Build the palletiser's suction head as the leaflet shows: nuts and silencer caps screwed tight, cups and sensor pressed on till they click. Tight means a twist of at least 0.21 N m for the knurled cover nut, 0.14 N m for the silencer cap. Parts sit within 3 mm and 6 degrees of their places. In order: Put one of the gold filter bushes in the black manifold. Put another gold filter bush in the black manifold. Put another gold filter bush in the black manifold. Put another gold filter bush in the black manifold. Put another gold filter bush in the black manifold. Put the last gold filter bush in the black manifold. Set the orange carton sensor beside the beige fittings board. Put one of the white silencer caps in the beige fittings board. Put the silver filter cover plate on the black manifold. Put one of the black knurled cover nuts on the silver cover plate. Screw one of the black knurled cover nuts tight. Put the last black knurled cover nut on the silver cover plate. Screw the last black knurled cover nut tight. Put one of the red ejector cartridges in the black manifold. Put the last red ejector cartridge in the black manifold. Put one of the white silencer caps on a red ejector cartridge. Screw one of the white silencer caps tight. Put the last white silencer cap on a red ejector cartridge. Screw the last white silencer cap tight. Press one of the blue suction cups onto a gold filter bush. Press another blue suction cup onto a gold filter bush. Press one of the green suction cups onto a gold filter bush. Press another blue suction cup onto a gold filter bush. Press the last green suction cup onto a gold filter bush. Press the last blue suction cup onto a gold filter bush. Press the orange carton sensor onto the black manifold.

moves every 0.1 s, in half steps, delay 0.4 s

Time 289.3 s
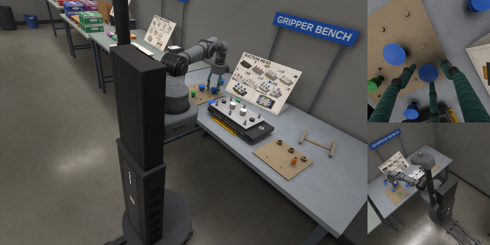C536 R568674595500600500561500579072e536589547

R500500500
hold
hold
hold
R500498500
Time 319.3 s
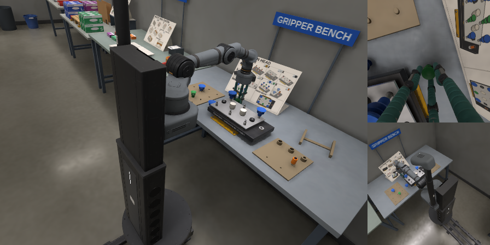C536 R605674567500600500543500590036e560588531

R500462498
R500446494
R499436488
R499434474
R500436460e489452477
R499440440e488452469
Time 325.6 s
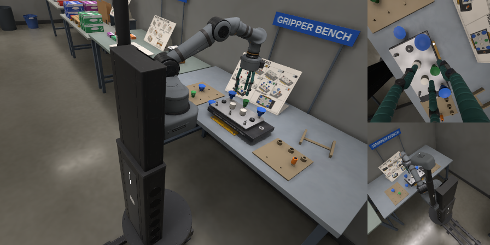C536 R594638533501600500560499580067e541554510

R420534546500552502500
R434540540500548500500
R451546529500536500500
R469548518
R482548509500504500500e492536504
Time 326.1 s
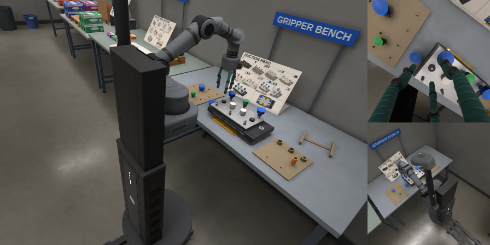C536 R571645548500600500591499541072e524555515

R490546505
R494538502
R498528502
R500518500
hold
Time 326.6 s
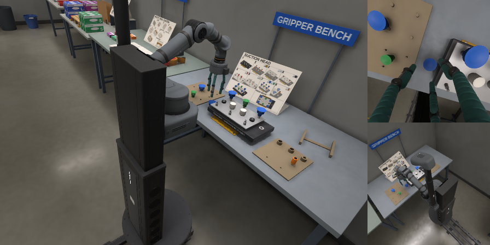C536 R559657555500600500599500516072e518562519

hold
hold
hold
hold
R502516498
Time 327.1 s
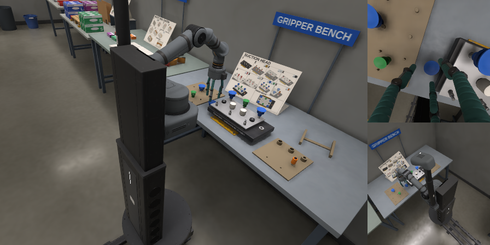C536 R558664555501600500599499516072e518566519

R502532496e510508507
R502542498
R502544500
R500536498
R500522498
R504512496
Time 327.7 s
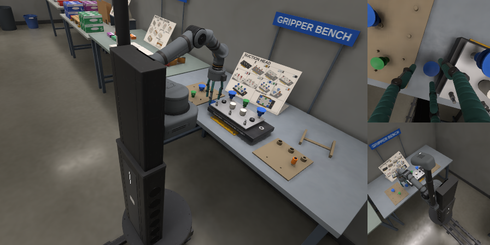C536 R558668555501600500599500516072e519567520

R506504492
hold
R502500498500500500484
R502500498
R504500496
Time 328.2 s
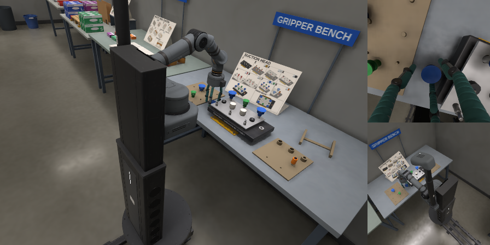C536 R559676554501600500599499516072e521572521

hold
hold
R500500500500500500489
hold
hold
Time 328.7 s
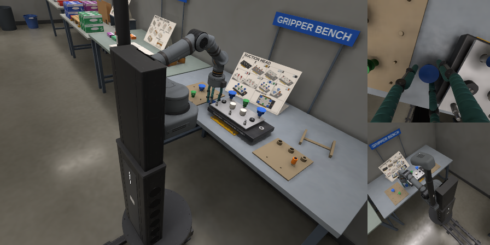C536 R560676553501600500599499516057e521571520

R500500500
R500498500
R498486504500500500494
R496470506
R496454504
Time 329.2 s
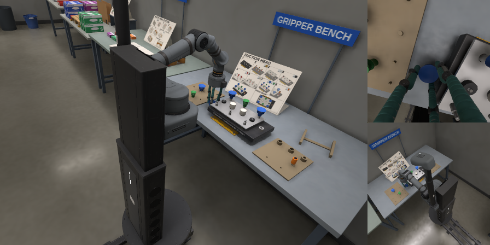C536 R560676553501600500599499516050e521571520

R498444500
R500438494
R503438484
R508438462
R511442439
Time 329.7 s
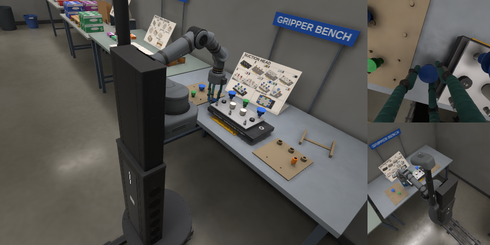C536 R559670554501600500599499516049e520567520

R512446427
R512454425
R511468437
R508486456e503476480
R505502478e508488496
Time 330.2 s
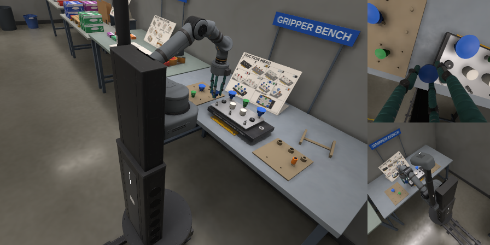C536 R561653545501600501599499516049e517555512

R502512494e508496504
R500510498
hold
hold
hold
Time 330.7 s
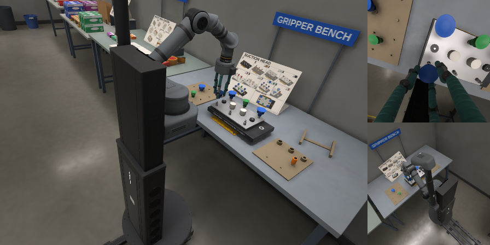C536 R563646531501600500599499516049e517547504

hold
hold
hold
R500510500
R498518500
R498520500
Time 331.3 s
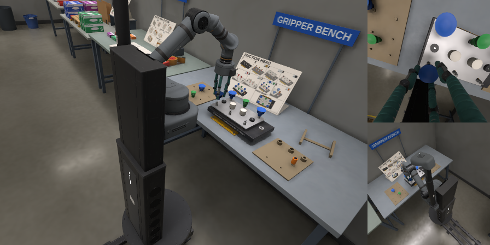C536 R563647531501600500599500516049e518547505

R500516500
R500514500
R500512500
hold
hold
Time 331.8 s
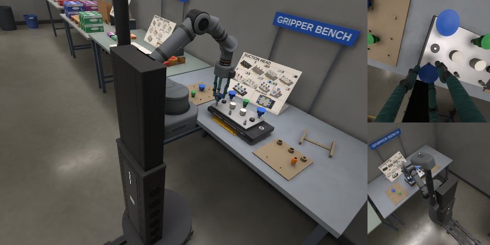C536 R562651531500600500599500516049e518548505

hold
R500506500
R500512500
R500514500
R500510500
R500508500
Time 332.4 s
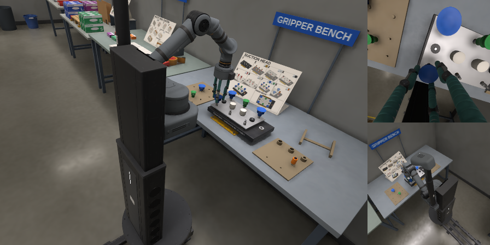C536 R563653531501600500599499516049e519549505

hold
hold
R500502498
R500498498
hold
hold
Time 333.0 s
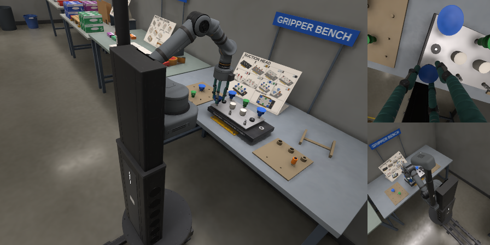C536 R562654531501600500599499516049e519550506

R500498498500500500516
hold
R500498500
hold
hold
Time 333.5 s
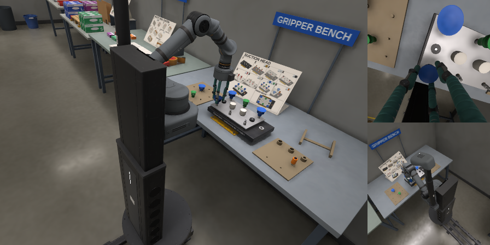C536 R562654531501600500599499516049e519550506

hold
R500490500
R500472500
R500454502
R498440504
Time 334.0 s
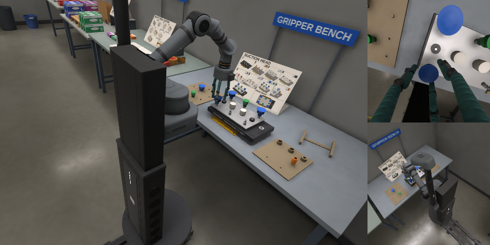C536 R562654531501600500599499516065e519550505

R487450521500490502493
R469480548500472502500
R454508573498458500500
R448524583500452500500
R446530585500452500500e477528547
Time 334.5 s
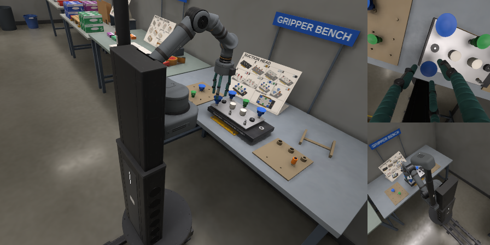C536 R562645531501600500599499516065e517545504

R446532583500452500500e477532547
R444532585502452500500e477532547
R444532585502452500500
R446532583502452500500
R448530583502454500500
